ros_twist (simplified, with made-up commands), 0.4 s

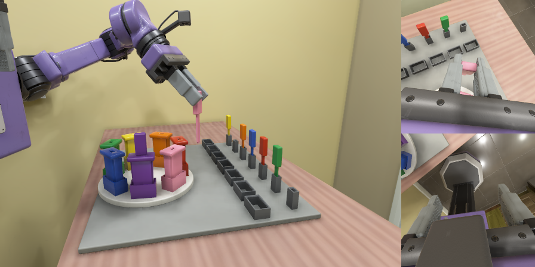R 335 -130 1177, 0 0 -100, 0 -100 0, 94. L 564 130 1107, 68 -16 -71, -23 -97 0, 23. Base. Camera 646 -385 1174, -14 95 -27, 99 14 -1

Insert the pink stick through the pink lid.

right_twist: {linear: {x: 0.000, y: 0.000, z: 0.000}, angular: {x: 0.00, y: 0.00, z: 0.00}}
right_gripper: {position: 0.094}
left_twist: {linear: {x: -0.096, y: 0.014, z: -0.016}, angular: {x: -0.01, y: 0.01, z: -0.23}}
left_gripper: {position: 0.011}
cmd_vel: {linear: {x: 0.000, y: 0.000}, angular: {z: 0.000}}
